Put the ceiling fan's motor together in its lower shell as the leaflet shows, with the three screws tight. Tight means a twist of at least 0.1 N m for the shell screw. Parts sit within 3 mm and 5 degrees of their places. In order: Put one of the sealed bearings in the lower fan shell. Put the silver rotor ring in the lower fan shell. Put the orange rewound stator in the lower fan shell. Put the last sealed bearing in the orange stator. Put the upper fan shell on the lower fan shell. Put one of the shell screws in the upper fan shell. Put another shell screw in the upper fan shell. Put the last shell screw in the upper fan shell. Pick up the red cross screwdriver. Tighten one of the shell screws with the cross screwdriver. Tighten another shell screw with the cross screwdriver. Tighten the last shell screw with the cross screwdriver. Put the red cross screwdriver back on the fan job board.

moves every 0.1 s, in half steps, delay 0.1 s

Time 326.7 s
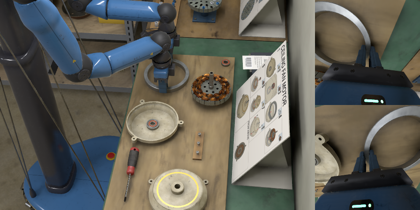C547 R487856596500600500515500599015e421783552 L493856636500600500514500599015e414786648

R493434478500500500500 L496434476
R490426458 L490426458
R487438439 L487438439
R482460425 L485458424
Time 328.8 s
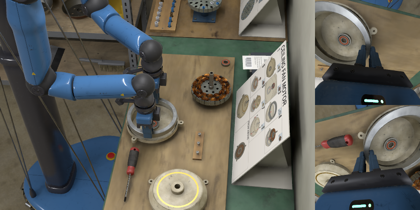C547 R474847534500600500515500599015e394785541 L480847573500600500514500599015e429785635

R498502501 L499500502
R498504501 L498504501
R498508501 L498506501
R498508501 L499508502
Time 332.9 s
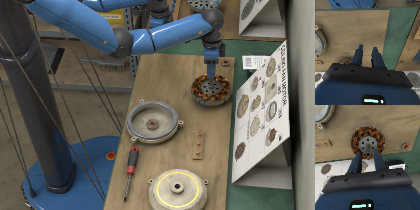C547 R531832587500600500510500600036e456766560 L487826628500600500534500594028e412786649

R500548500
R500540500
R500530500
R500522500
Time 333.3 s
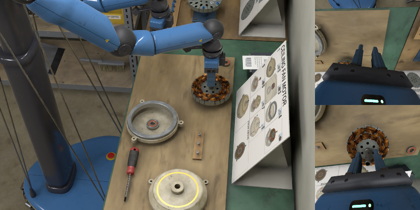C547 R531841587500600500510500600036e458765560 L487826628500600500534500594028e412786649

R500514500
R500506500
hold
hold
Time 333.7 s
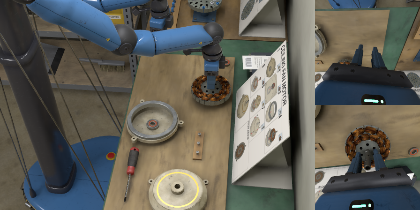C547 R531843587500600500510500600036e459764561 L487826628500600500534500594028e412786649

R498500499500500500464
hold
hold
hold
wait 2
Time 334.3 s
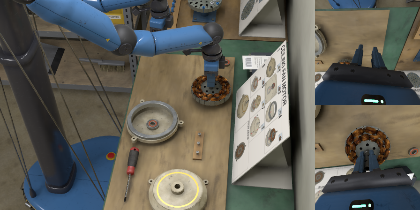C547 R531843588500600500510500600015e458765561 L487826628500600500534500594028e412786649

R501498498
R501494498
R501486498
R501476498
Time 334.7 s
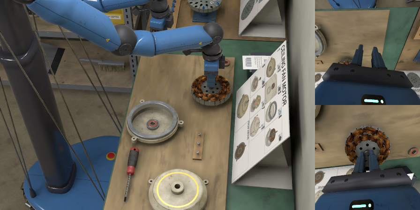C547 R531843587500600500510500600015e458765560 L488826628500600500534500594028e412786649

R500464500 L498498499500502500500
R500450500
R500444500
R502434501
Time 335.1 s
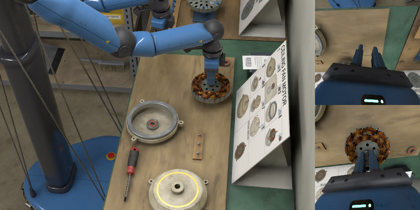C547 R531838587499600500510501599015e457766560 L488826628500600500535500594028e413786649

R503440503 L496498499
R503460503
R501476502
R501480502
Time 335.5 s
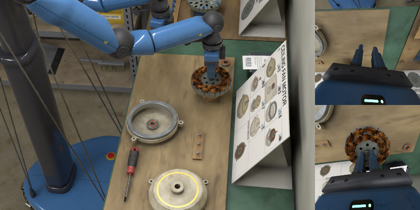C547 R531831587499600500510500600015e456767560 L488826628500600500535500594028e413786649

hold
hold
hold
R498484501
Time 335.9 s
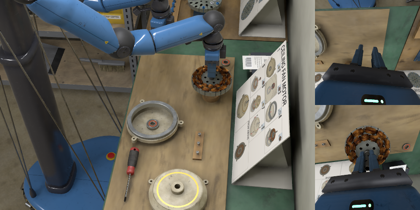C547 R531831587499600500510500600015e456767560 L488826628500600500535500594028e413786649

hold
R497482503
hold
hold
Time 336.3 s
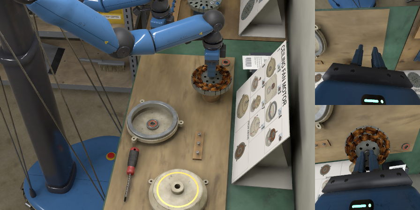C547 R531830588499600500510500600015e456767560 L488826628500600500535500594028e413786649

hold
R489486495
R480486489
R470486482
R460486477
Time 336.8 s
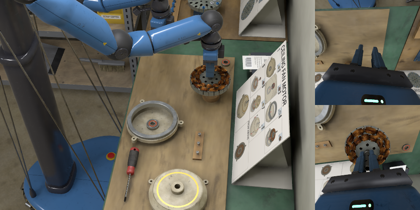C547 R529830586500600500510500600015e452770558 L488826628500600500535500594028e413786649

R451488473
R443488466
R434488460
R427488456
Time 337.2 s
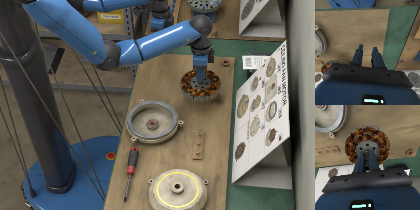C547 R517830579500600500510500600015e440778552 L488826628500600500535500594028e413786649

R423488453
R423488453
R423488453
R423488453
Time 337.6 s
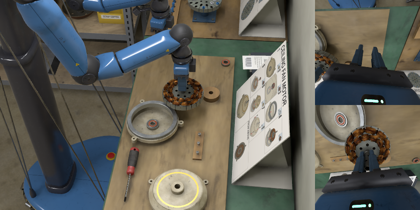C547 R501830568500600500510500600015e422784546 L488826627500600500535500594028e413786649

R423490455
R425490455
R432490459
R443492464
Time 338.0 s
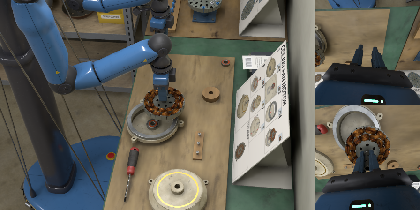C547 R484830558500600500510500600015e405786541 L488826627500600500535500594028e413786649

R462506478
R480520489
R492520498
R498510501
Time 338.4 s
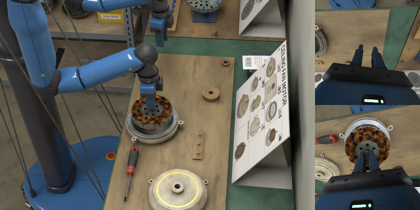C547 R477835554500600500510500600015e399786539 L488826627500600500535500594028e413786649

R499498502
hold
hold
hold
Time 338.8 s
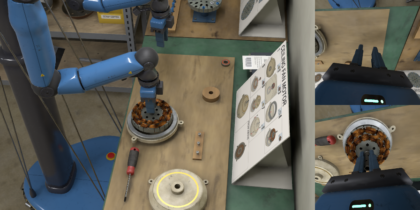C547 R477838554500600500510500600015e399786539 L488826627500600500535500594028e413786649

hold
hold
R500490500
hold
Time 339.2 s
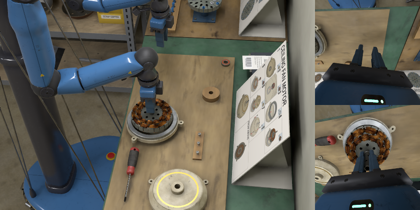C547 R477838554500600500510500600015e399786539 L488826627500600500535500594028e413786649

R498488501
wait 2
R498488501
R498490501
R498494501
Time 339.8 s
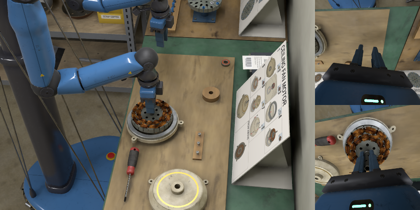C547 R477838554500600500510500600015e398786539 L488826627500600500535500594028e413786649

R498498499
R498498499
R498498501
R498498501
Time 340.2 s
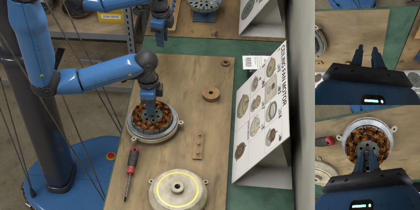C547 R477841554500600500510500600015e398786539 L488826627500600500535500594028e413786649

R499498502
R499496502
R499496502
R498498499
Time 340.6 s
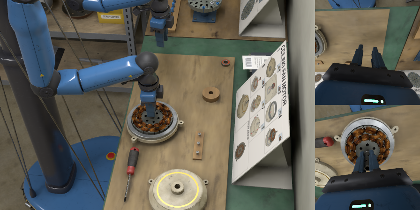C547 R477843554500600500510500600015e398786539 L488826627500600500535500594028e413786649

R498500499
R498496501
hold
hold
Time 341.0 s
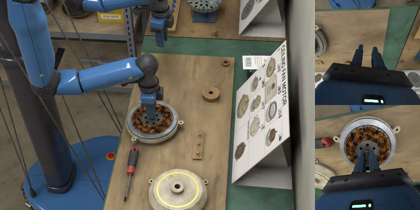C547 R477844554500600500510500600015e398786539 L488826627500600500535500594028e413786649

R498502501500498500519
hold
hold
hold
hold
